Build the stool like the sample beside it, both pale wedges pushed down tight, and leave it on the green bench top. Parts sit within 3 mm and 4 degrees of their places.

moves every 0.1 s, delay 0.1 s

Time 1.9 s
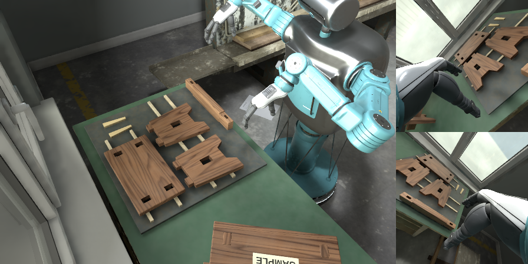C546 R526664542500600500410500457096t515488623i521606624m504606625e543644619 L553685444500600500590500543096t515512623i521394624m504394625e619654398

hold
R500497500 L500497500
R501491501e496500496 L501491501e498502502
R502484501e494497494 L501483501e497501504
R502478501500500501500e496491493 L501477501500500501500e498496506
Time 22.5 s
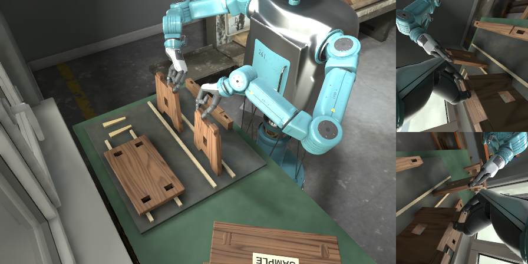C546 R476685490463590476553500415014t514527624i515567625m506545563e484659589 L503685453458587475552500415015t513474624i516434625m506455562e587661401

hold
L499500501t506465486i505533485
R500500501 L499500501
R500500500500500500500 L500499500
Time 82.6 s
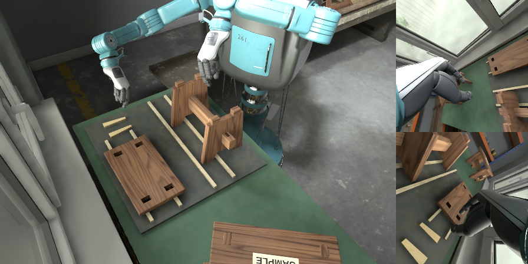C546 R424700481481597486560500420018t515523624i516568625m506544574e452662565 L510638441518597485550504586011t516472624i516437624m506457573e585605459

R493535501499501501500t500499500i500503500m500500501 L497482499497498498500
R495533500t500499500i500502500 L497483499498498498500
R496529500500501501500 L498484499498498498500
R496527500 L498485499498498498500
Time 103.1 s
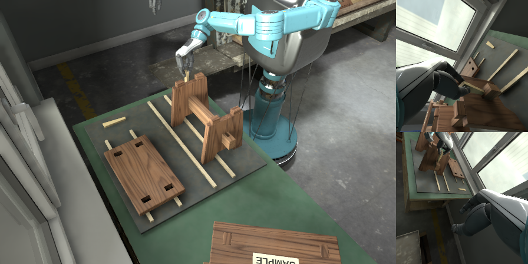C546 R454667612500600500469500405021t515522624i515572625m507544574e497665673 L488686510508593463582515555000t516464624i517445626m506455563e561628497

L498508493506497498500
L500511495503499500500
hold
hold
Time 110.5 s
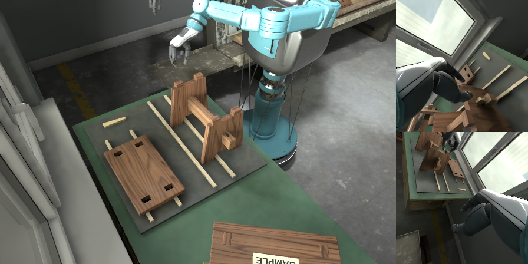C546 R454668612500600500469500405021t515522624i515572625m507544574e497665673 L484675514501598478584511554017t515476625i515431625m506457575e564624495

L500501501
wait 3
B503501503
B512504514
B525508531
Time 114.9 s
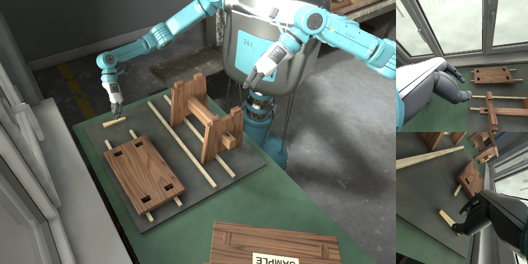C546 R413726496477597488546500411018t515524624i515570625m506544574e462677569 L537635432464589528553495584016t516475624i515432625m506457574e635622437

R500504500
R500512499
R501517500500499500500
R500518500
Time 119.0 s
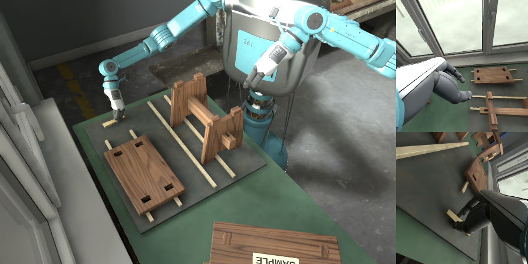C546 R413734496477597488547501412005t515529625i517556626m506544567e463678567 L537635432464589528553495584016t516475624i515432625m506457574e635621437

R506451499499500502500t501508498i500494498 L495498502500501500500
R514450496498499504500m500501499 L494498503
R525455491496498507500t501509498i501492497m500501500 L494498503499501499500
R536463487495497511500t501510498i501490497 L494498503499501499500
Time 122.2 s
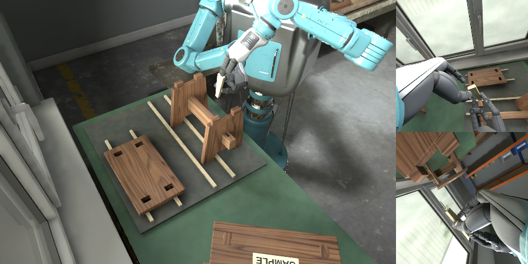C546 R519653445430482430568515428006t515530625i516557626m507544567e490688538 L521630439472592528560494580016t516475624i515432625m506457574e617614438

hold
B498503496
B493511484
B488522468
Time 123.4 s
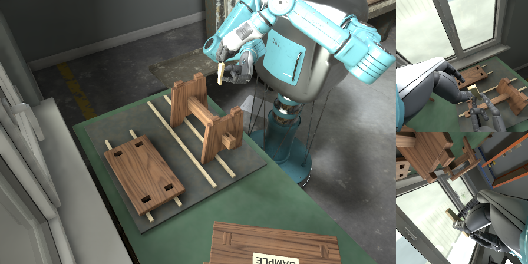C546 R522653462411482458539516409006t515530625i516557626m507544567e527688560 L522630455483592536584494554016t516475624i515432625m506457574e611614421

B496508487
hold
hold
hold
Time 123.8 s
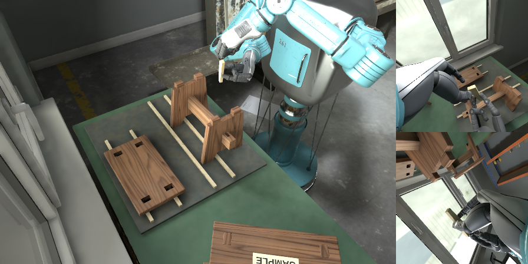C546 R522653464409482462536515408006t515530625i516557626m507544567e529688561 L522630458484592537586494551016t516475624i515432625m506457574e610614421

hold
R500500500
hold
hold
hold
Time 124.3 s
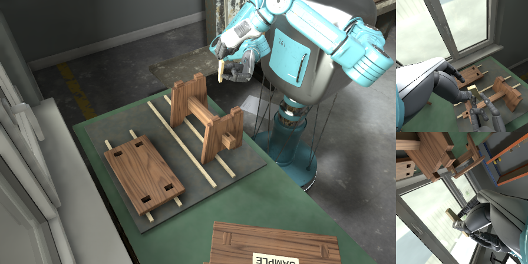C546 R522653464409482462536515408006t515530625i516557626m507544567e529688561 L522630458484592537586494551016t516475624i515432625m506457574e610614421

L496507503497502499500
L493514506494503497500t500496499i500505499m500500499
L493517507495503497500t500499500i500501500m499500500
L495516506t500497500i500503500m500500499
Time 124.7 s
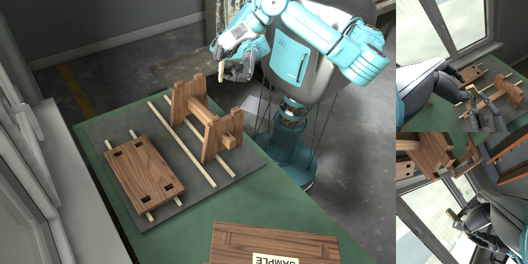C546 R522653464409482462536515408006t515530625i516557626m507544567e530688561 L520635459488594532587495549013t516473623i515434625m506457574e607615422

L498514505t500491498i501509498m500500497
L499512504t500500501i500501500m500500501
L499507503t499503501i499496501
Lm500500502
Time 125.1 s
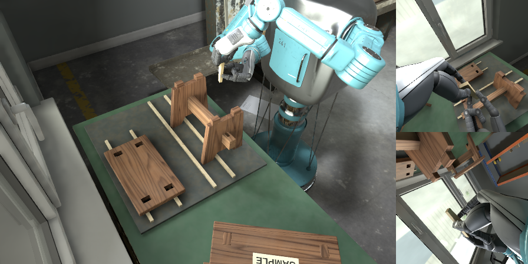C546 R522653464409482462536515408006t515530625i516557626m507544567e530688561 L519639461488594531587495549010t515471624i516436625m506457574e606617422

hold
Li500499500
Lt500496500i500504500
Lt500494500i500506500
hold
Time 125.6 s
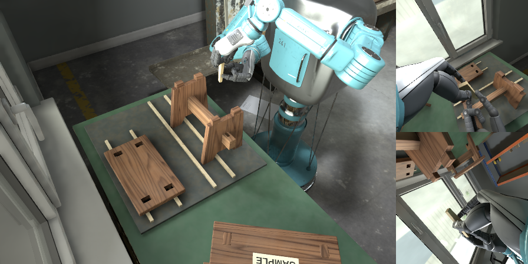C546 R522653464409482462536515408006t515530625i516557626m507544567e530688561 L519639461488594532587495548010t515471624i515436626m506457574e606617422

Lt500495500i500506500
Lt500496500i501506500
Lt500496500i501506500
Lt500496500i501506500
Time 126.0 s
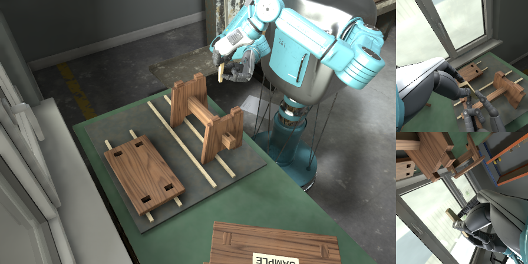C546 R522653464409482462536515408006t516530625i516557626m507544567e530688561 L519639461488594532587495549001t515466625i516442626m506457574e606617422

Lt500499499i500502499
Lt501491497i502510496m500500498
Lt502483493i503517492m500500497
Lt503478491i504521490m500500497
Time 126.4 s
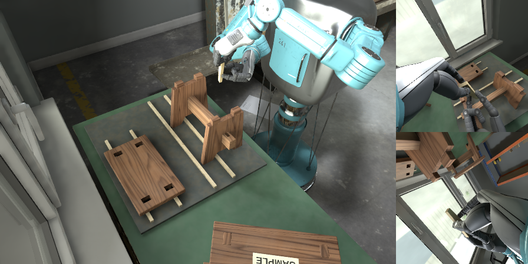C546 R522653464409482462536515408006t516530625i516557626m507544567e530688561 L519639461488594532587495548000t515465624i517445625m506457573e606617422

Li503520491m500500497
Lm500500497
Lm500500497
Lt502480492m500500497
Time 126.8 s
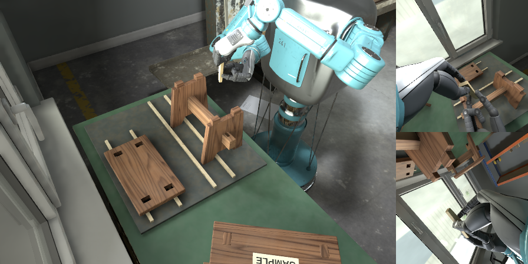C546 R522653464409482462536515408006t515530625i516557626m507544567e529688561 L519640461488594532587495549000t516463624i520445625m506457569e606617422

Rt500504499i501495498
Rt500498500i500502500 Lt506481493m500500497
Rt500495501i499506502
Rt500495501i499507502 Lt508481493m500500497
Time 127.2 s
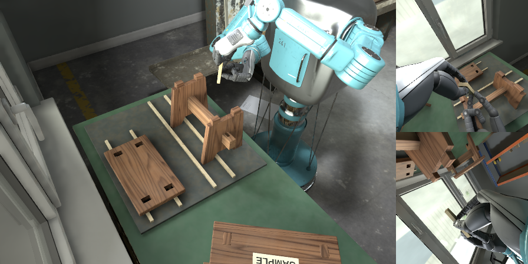C546 R522653464409482462536515408003t516532624i516555625m507544567e530688561 L519639461488594532587495549000t513463623i521445625m506457566e606617422

Rt500495501i499505501
Rt500496500i499505500m500500501
Rt500493500i499511500m500500502 Lt508480492i499521490m500499499
Rt500492499i500513499m500501503
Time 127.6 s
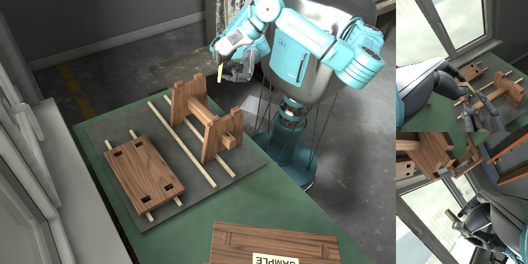C546 R522653464409482462536515408012t516526625i515562626m507544568e530688561 L519639461488594532587495549000t514463623i520445625m506456564e606617422

Rt500495499m500501503
Rt500499500i500505500m500500502
Rm500499504
hold
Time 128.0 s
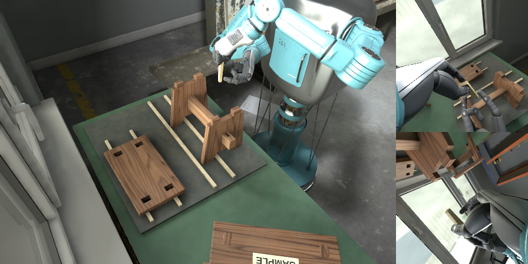C546 R522653464409482462536515408022t515522625i515572626m507544571e530688561 L519639461488594532587495549000t516463624i519445625m506456563e606617422

R502500501i500499500 L500500499
R512503508500500499500 L499501496499499501500t507480492i501521490m500499499
R520505516500501496500 L498502493499499502500
R512506525500504491500 L501504490499498503500
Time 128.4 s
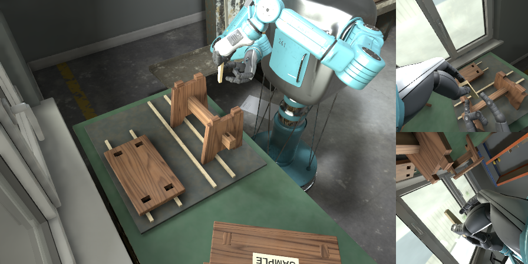C546 R527654467409484462536515408020t516522625i515572626m507544574e532690561 L518640460487594531587496549000t520464624i517445625m506455562e606618421

R498505530500506486500 L506506489499497504500t502479492i503519492
R487504532499506483500 L510508488499496505500
R481503531499506482500 L513509487499495506500
R479502530500507482500 L514510486499495506500t498481493i501522490
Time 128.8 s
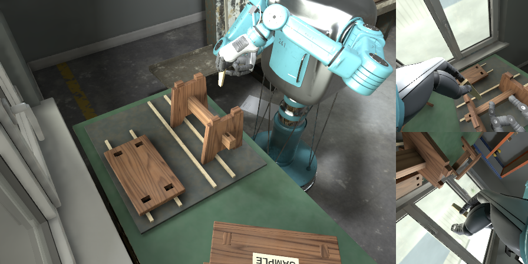C546 R523656481405506469531506405020t516522625i515571626m507544574e534694566 L522643454478593528584503554000t521463624i520444626m506455562e613621417

R479502529500507482500e491497509 L515511486499495506500
R479502529500507482500e480489513 L515510486499495506500e525507492
R478501529499507483500e481489514 L515511486499495506500
R478501529499507483500e489495513 L515510487499495506500t501480492i504520491
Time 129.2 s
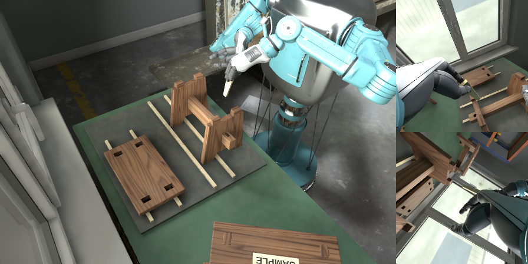C546 R514658494407530478522498402020t516522625i515571626m507544574e528691571 L527647448467591525579512560000t519463624i516445625m506455562e624625413

R478502529500506482500e490495514 L515511486499495506500
R478503529500506482500e490495514 L514510486498495506500
R478502530500507482500e493496513 L514512487498495506500
R478503530500507482500e496498511 L513513488499496506500t500480492
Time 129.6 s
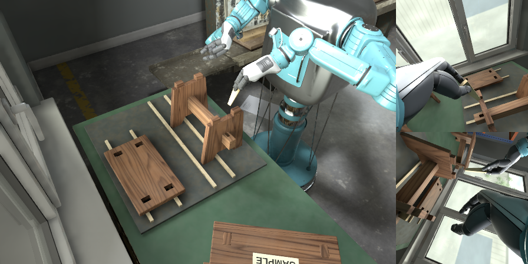C546 R505660507417553486512492401020t516522625i515571626m507544574e525689577 L533652442457588520573520566000t520463624i516445625m506455562e634629411

R478502529500507483500e496498510 L512515489499496505500
R477503529500507483500 L509517492499496505500
R477503529499506482500e492494515 L507518495499496504500t499481492
R477503530500506482500e487489525 L505519498500497503500
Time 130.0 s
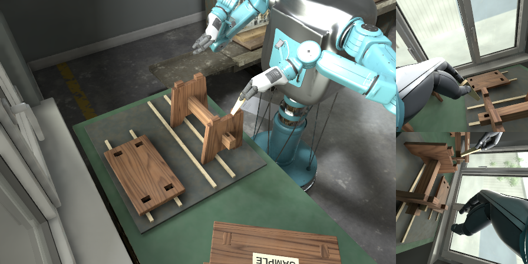C546 R497662520432573492500490401020t516522625i515571626m507544574e523688583 L537659438450585517567526569000t519463624i516444625m506455562e641634411

R477503530500507483500e484484533 L502518499500498503500
R477503530500507483500e486482536 L501517501499498502500
R476503530500506482500e488482537 L500517501499498502500
R476503530499506482500e491480537 L500516502
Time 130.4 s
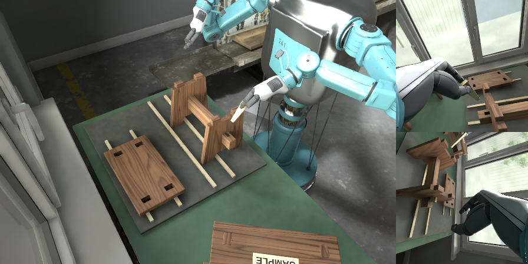C546 R488664533453588497488491401020t516522625i515571626m507544574e517681598 L538666438446583514564529571000t519463624i516444625m506455562e642638411

R477503529499506483500e494480537 L500516502500499501500t498481492i504521490
R478503528500506484500e495477535 L500514501500499501500
R479503527500506484500e497478533 L500513501500499502500
R481504525500505486500e499481526 L500513501
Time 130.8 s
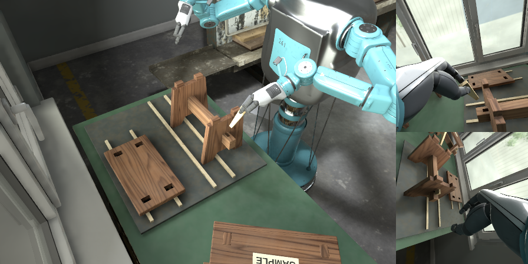C546 R480666546476597500477494403020t516522625i515571626m507544574e515672613 L537672439444582514562530572000t516464624i517445625m506455562e642641411

R482503522499505487500e500488517 L500512501500499501500
R484503519499504489500 L500511501500499501500
R486503517500503490500 L499510501499499501500
R489502515501503492500 L500509501t503479492i503520491
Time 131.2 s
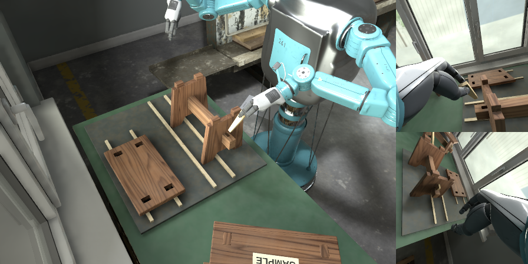C546 R473667554493600499471497404020t516522625i515571626m507544574e515668617 L537677439443581513561532573000t514464624i517445625m506455562e641644411

R491501512500503493500e499493506 L500507500500499501500
R495501507e500494506 L500504500
L500502500
hold
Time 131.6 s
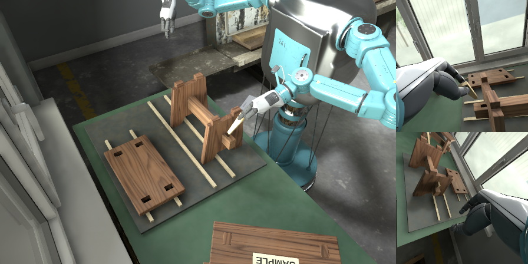C546 R471667558500600499468499405020t516522625i515571626m507544574e515666619 L537679439442580512560532573000t514464624i517445625m506455562e641645411

hold
L497504503500502499500
L495508507500504499500
L494510508500504500500t505480492
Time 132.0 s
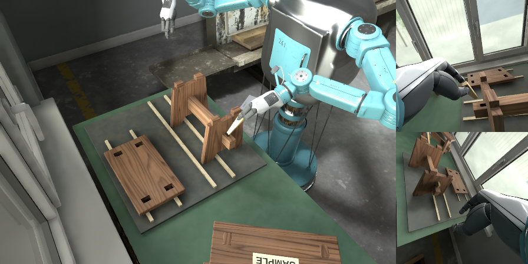C546 R471667558500600499468499405020t516522625i515571626m507544574e515666619 L536681441443581514562532572000t514464624i517445625m506455562e640646411

L495510507500504500500
L497509504
L498508502
L500507501
